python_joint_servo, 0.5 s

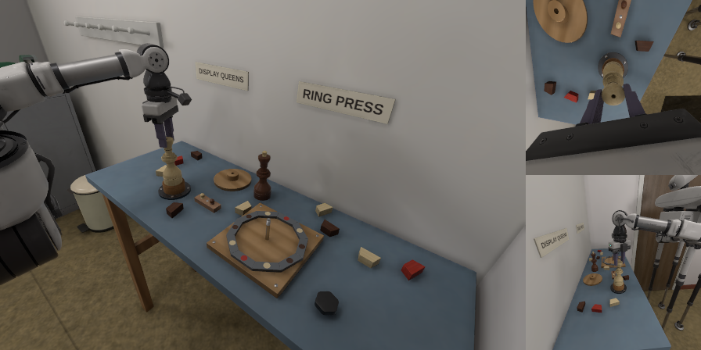R joints -76 101 78 103 76 99 42, 683 192 184, 0 -1 -100, -95 -32 1, 36. Torso joints 651. Base. Camera 189 -365 498, 77 36 -52, 45 -89 5
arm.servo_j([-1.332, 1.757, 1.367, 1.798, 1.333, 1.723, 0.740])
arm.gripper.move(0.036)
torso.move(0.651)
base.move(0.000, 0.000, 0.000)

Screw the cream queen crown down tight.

arm.servo_j([-1.333, 1.739, 1.350, 1.811, 1.358, 1.738, 1.870])
arm.gripper.move(0.000)
